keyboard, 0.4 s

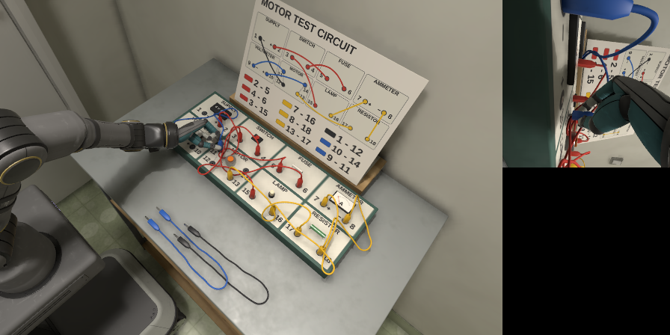R -55 690 509, 78 57 -26, 51 -32 80, 0, tips 5 33 103, 14 47 106, 6 38 53. Base. Camera 744, 4 84 54, 100 -4 0

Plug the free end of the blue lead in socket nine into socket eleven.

> f5 w1 thumb -2 -7 7 index -2 7 7
